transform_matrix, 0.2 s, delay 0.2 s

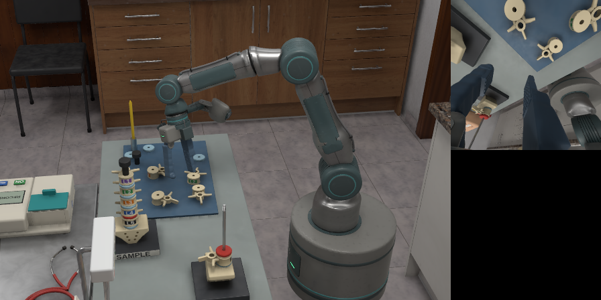R 496 -24 1008, -18 27 -94, -87 -49 2, 58. Base. Camera 614 1538 2044, -12 -84 -53, -99 14 0
matrix: 0.461 -0.869 -0.179 0.496 -0.825 -0.494 0.274 -0.024 -0.326 0.022 -0.945 1.008; gripper: 0.058
base: 0.000 0.000 0.000

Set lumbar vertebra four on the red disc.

matrix: 0.684 -0.702 -0.198 0.559 -0.677 -0.712 0.184 -0.079 -0.270 0.008 -0.963 0.953
